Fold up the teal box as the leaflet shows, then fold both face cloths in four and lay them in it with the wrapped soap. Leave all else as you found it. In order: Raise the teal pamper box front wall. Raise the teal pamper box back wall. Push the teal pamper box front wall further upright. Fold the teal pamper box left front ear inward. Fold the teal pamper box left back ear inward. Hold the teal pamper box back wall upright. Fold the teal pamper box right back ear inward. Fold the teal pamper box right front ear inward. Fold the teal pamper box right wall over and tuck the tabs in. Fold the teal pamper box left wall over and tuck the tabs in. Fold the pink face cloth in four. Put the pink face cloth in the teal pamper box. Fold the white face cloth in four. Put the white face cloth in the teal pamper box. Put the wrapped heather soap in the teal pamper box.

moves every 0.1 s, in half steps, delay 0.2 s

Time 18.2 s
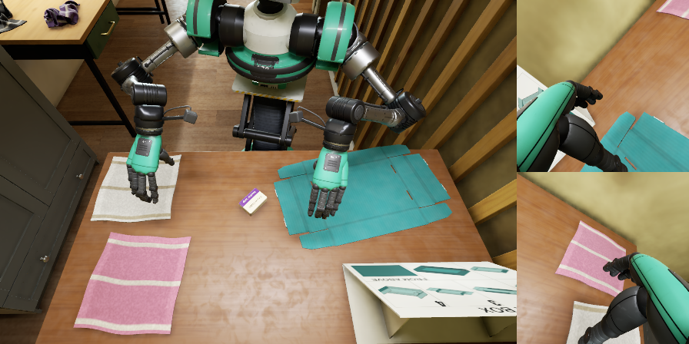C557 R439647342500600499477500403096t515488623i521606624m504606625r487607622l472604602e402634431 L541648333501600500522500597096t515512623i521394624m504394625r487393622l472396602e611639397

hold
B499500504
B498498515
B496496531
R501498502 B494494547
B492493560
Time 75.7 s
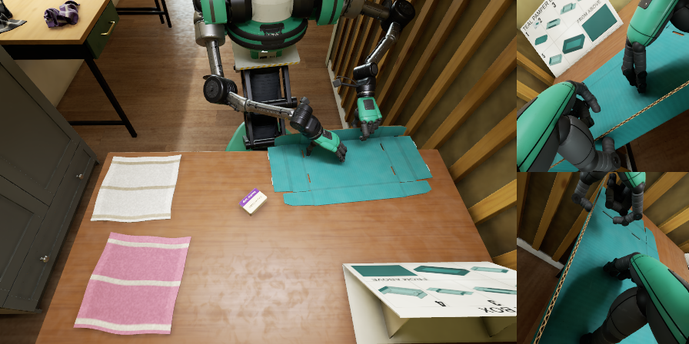C557 R563689396504600499600496495096t514490622i521606624m504606625r487607622l472604602e469656441 L596683412502597477491523597025t518481606i516425608m506456574r490460566l479461560e639631518

hold
hold
Lt500499500
hold
hold
hold
Rm500501501
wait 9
Rm500501500
hold
hold
hold
Rm499501500
hold
hold
hold
hold
hold
Rm500501501 Lt500498500
hold
hold
hold
Lt500498499
hold
hold
hold
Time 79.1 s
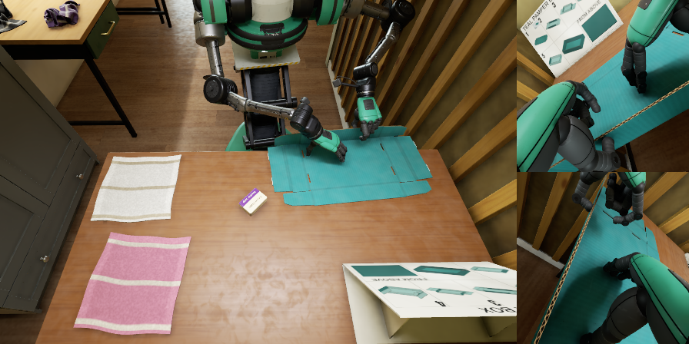C557 R563689396503600499600497495096t514490622i521606624m504606625r487607622l472604602e469656441 L596683412502597477491523597025t518481606i516425608m506456574r490460566l479461560e639631518

Lt500499500
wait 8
Lt499500500
hold
hold
hold
hold
hold
hold
Rm499502501
hold
Lt500499500
Rm499502500
hold
hold
hold
Lt501500500
hold
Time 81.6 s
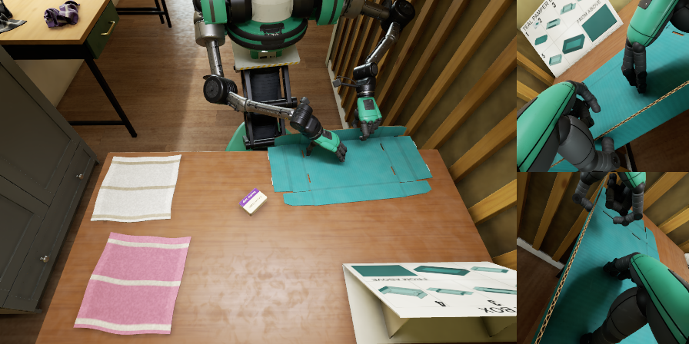C557 R563689396504600499600496495096t514491622i521606624m504606625r487607622l472604602e469656441 L596683412502597477491523597025t518481606i516425608m506456574r490460566l479461560e639631518

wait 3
Rm500502500
Lt500499499
hold
hold
Rm499502500
hold
hold
Lt501500500
hold
hold
Lt501500500
hold
hold
L498508507496500501500t501499500
L496512520492500501500
L498510526489500499500
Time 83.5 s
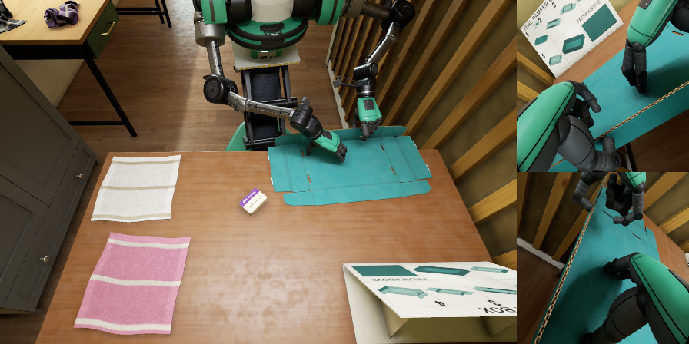C557 R563689396503600499600497495096t514490622i521606624m504606625r487607622l472604602e470656441 L596683412502597477491523597025t519481606i516425608m506456574r490460566l479461560e639631518

L499502523491500499500
L498488521498500501500t498500501
L502478520504498501500t497500501
L506466513506498500500t497500500
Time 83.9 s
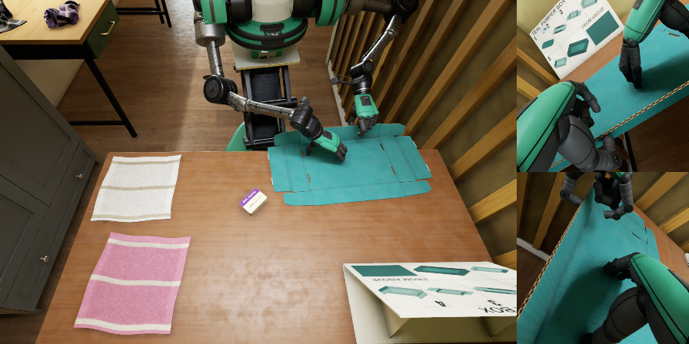C557 R563689396503600499600497495096t514490622i521606624m504606625r487607622l472604602e470656441 L595684417503595470491530595024t520480606i516425608m506456574r490460566l479461560e640624522

L509462501509498501500
L511464475511498501500
L515474453511500501500
L515480436511500501500
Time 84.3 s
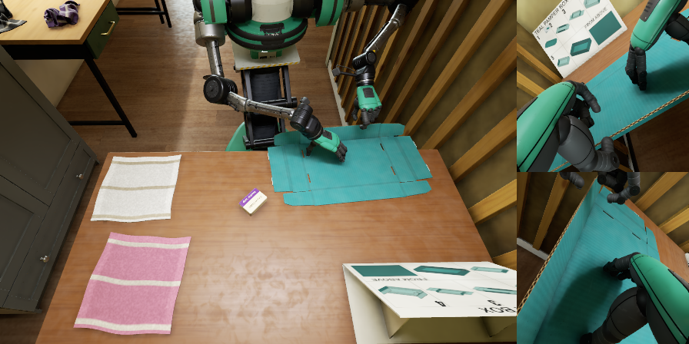C557 R563689396503600499600497495096t514491622i521606624m504607625r487607622l472604602e470656441 L596677420502597475490526596024t517480606i516425608m506456574r490460566l479461560e641616523

L517482429511500501500
L514482426511500503500
L515484428511500501500
L514486433511500501500
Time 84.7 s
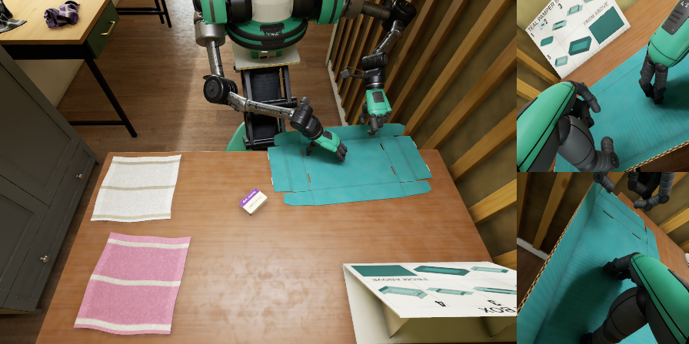C557 R563689396503600499600497495096t514491622i521606624m504606625r487607622l472604602e469656441 L599672408502598482489518598024t517480606i516425608m506456574r490460566l479461560e639630516

Rm500502501 L513488437508500499500
L513488441508500499500
L512488446506500500500
L512490452507500502500
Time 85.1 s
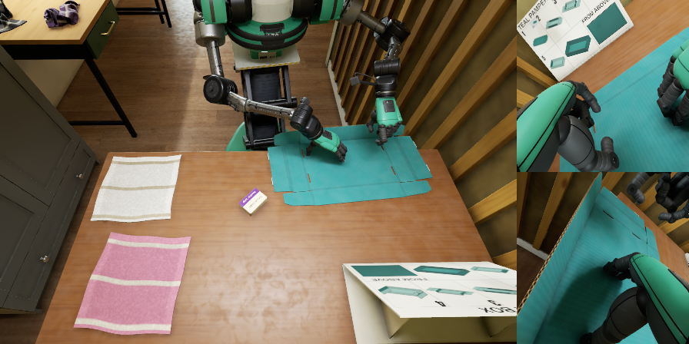C557 R563689396503600499600497495096t514490622i521606624m504606625r487607622l472604602e470656441 L602669396501599489489511599024t517480606i516425608m506456574r490460566l479461560e634640503

L509492457506500500500
Rm499502500 L509494462504500501500
L508494466504500501500
L507498477
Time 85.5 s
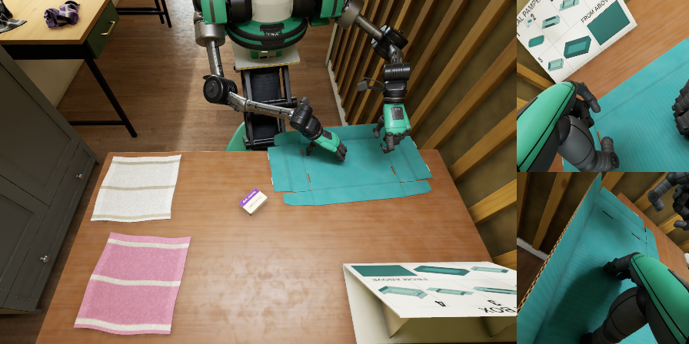C557 R563689396504600499600496495096t514490622i521606624m504606626r487607622l472604602e469656441 L604666387500600494490506599024t517480606i516425608m506456574r490460566l479461560e630642492

hold
hold
L501502497
Rm499502500
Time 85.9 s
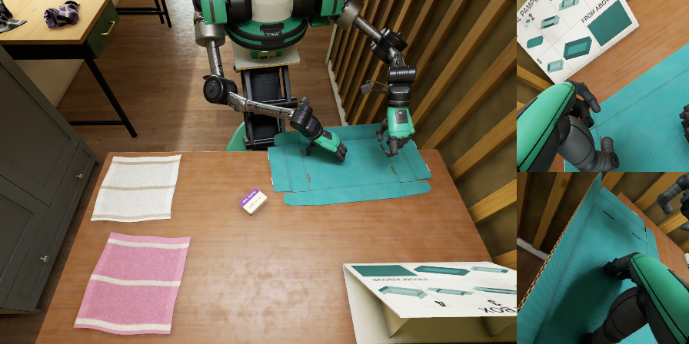C557 R563689396503600499600496495096t514491622i521606624m504606625r487607622l472604602e469656441 L604665384500600495490504599024t517480606i516425608m506456574r490460566l479461560e628642487

hold
hold
L503504495
hold
L503504495
hold
L501504496
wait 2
Lt501500501i500499501
Lt517490504i499485506m500500511r500501503
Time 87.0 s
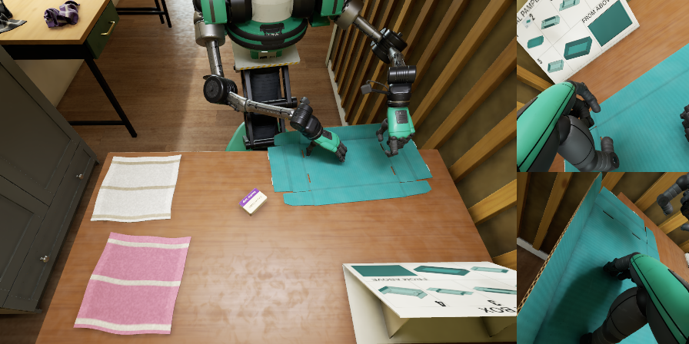C557 R563689396503600499600497495096t514491622i521606624m504606625r487607622l472604602e469656441 L605666384500600495489505599024t517480606i516425608m506456574r490460566l479461560e628643487

Lt540471500i501460506m498479541r499497524l500502509
Lt548452487i504447496m497430548r495463551l494485536
Rm499501500 Lt533440472i510450483m499398517r493410537l484445541
Lt503442465m501417490r494405508l479421517
Lt488461475i506487490m501460481l486437493
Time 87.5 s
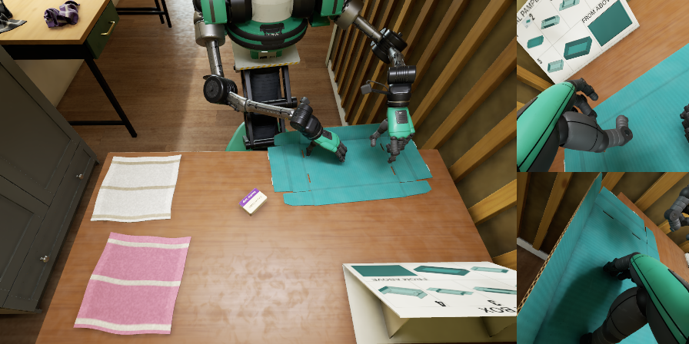C557 R563689396503600499600497495096t514491622i521606624m504606625r487607622l472604602e469656441 L605666384500600495489505599030t556455608i517386615m504434617r489456595l479462574e628643487

Lt491483487i503498498m500490492r500482489l495469483
Lt495495497i500513509m500504502r500498498l499490491
Lt500503504i498538515m500527512r501514507l501502501
Lt503505505i497549509m500550510r503537510l505522510
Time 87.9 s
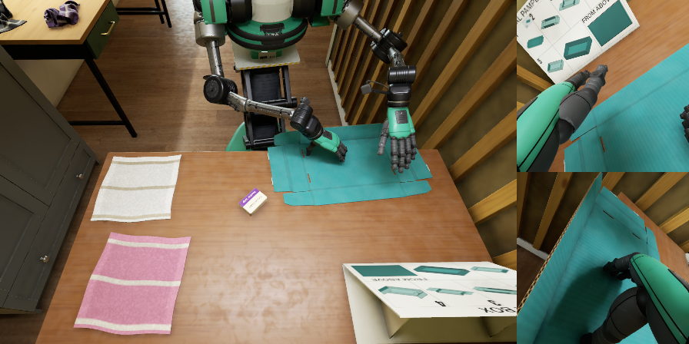C557 R563689396503600499600497495096t514490622i521606624m504606625r487607622l472604602e470656440 L605666384500600495489505599029t561398573i526357598m504352608r483362604l460383591e628643487

Lt503506506i498544497m500552499r503549503l508541508
Lt504504503i499524494m500533493r502539496l507542498
Lt502502501r501523491
Lt501501501i500504498m500505497l501511495
